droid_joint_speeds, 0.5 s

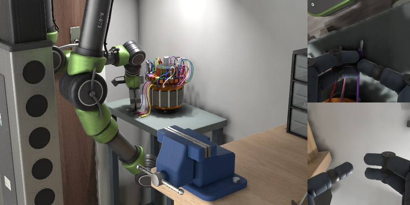R joints 4 -22 62 -141 -57 66, 391 -283 -2, 100 7 0, -7 100 1, 14, tips 0 -16 130, 12 15 131, -12 15 131. L joints -2 -8 99 -26 -78 -112, 426 231 7, -7 -18 -98, 45 88 -19, 0, tips 0 7 129, 12 -8 132, -12 -5 131. Torso joints 665. Base. Camera -619 -1354 672, 55 77 -32, 81 -59 -1

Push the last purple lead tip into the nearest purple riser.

[0.00, 0.00, 0.00, 0.00, 0.00, 0.00, 0.89, 0.000, 0.000, 0.000, 0.000, 0.000, 0.000, 0.000, 0.000, 0.000, 0.00, 0.00, 0.04, 0.00, -0.03, -0.01, 1.00, 0.000, -0.007, -0.007, 0.000, 0.004, -0.005, 0.000, 0.005, -0.004, 0.000, 0.000, 0.000, 0.000]
